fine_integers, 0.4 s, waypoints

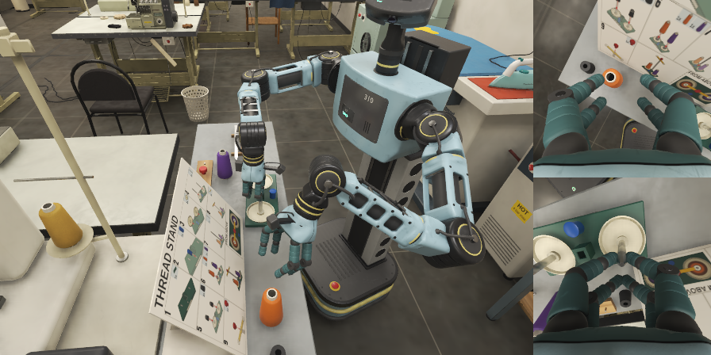R 471 5 99, 0 0 -100, 57 82 0, 7, tips 19 -12 130, 19 12 131, -19 6 130, -19 -5 130. L 542 301 191, 47 6 -88, 13 -99 0, 46, tips 19 31 131, 19 -31 131, -19 -31 131, -19 31 131. Base. Camera 725 631 754, -32 -68 -66, -91 42 1
47110,513,9889,-9414,-29913,-46,740,1877,-1204,12993,1857,1156,13085,-1857,553,13006,-1857,-520,13005,54199,30112,19131,-30113,-2001,-7559,4586,1892,3109,13121,1857,-3097,13122,-1857,-3109,13108,-1857,3093,13097,0,0,0

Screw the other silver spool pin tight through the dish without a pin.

45502,-385,9826,-22849,-21500,31,22,1872,-167,12571,1857,-742,12200,-1857,-1128,12161,-1857,1156,12159,54206,30120,19110,-30104,-2001,-7556,4578,1892,3128,13123,1857,-3069,13084,-1857,-3059,13103,-1857,3076,13105,-10,0,0
